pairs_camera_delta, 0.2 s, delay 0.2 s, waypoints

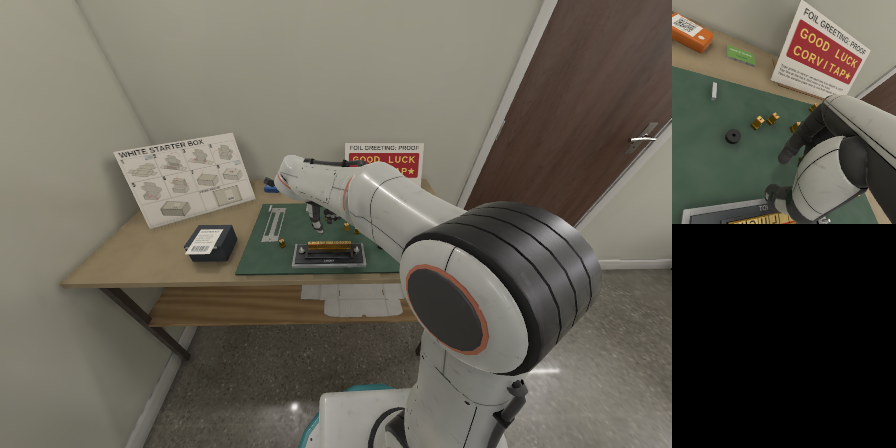R -37 1 768, 0 74 68, 50 -58 64, 18, tips 21 39 176, 22 94 178, 9 62 105, -14 57 94, -30 56 85. Base. Head -3 40. Camera 590, 0 -77 -64

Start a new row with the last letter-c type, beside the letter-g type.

position x=+63 y=-45 z=+54 rotation rx=+0.3 ry=+26.0 rz=+19.9 grip=-1 thumb thumb_x=+0 thumb_y=+0 thumb_z=+0 index index_x=-1 index_y=-1 index_z=+0 middle middle_x=+0 middle_y=+0 middle_z=+0 ring ring_x=+0 ring_y=+0 ring_z=-1 little little_x=+0 little_y=+0 little_z=+0 | base forward=+0 left=+0 turn_left=+0.0 | head pan=+0.4 tilt=+0.2
